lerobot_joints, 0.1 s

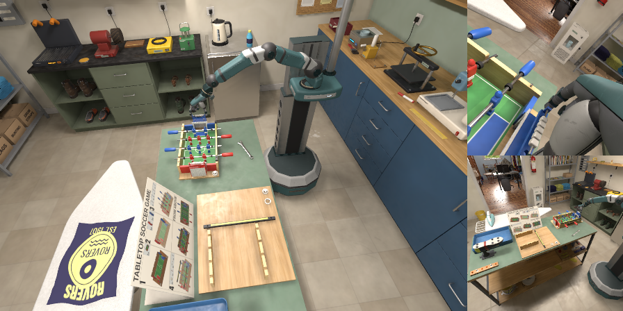R joints 81 57 59 26 13, 197 -746 128, 14 0 -99, -3 -100 0, 55, tips 15 -1 125, 15 94 126, 7 45 63. Torso joints 680. Base. Camera 1424 -582 1053, -68 2 -74, 8 100 -4
{"j1.pos": 81.2, "j2.pos": 57.0, "j3.pos": 59.4, "j4.pos": 26.0, "j5.pos": 12.8, "grip.pos": 57, "thumb_x.pos": 15.0, "thumb_y.pos": -0.7, "thumb_z.pos": 125.0, "index_x.pos": 15.5, "index_y.pos": 93.6, "index_z.pos": 125.9, "middle_x.pos": 6.7, "middle_y.pos": 44.9, "middle_z.pos": 62.9, "t1.pos": 679.6, "forward.pos": 0.0, "left.pos": 0.0, "turn_left.pos": 0.0}

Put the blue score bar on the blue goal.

{"j1.pos": 81.2, "j2.pos": 56.9, "j3.pos": 59.8, "j4.pos": 25.5, "j5.pos": 12.8, "grip.pos": 42, "thumb_x.pos": 14.9, "thumb_y.pos": 8.2, "thumb_z.pos": 125.8, "index_x.pos": 15.1, "index_y.pos": 84.9, "index_z.pos": 126.8, "middle_x.pos": 6.7, "middle_y.pos": 44.9, "middle_z.pos": 62.8, "t1.pos": 679.6, "forward.pos": -0.2, "left.pos": 0.0, "turn_left.pos": 0.0}
